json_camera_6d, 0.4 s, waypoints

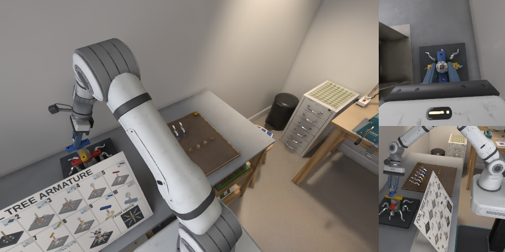R -464 61 748, -42 80 43, -55 -60 58, 28. Base. Camera 781, 0 -69 -72
{"arm": {"position": [-0.464, 0.061, 0.748], "rotation": [-0.719, -0.007, -0.695, -0.551, -0.602, 0.577], "gripper": 0.028}, "base": [0.000, 0.000, 0.000]}

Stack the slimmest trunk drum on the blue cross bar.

{"arm": {"position": [-0.465, 0.062, 0.749], "rotation": [-0.724, -0.003, -0.690, -0.551, -0.600, 0.580], "gripper": 0.041}, "base": [0.000, 0.000, 0.000]}
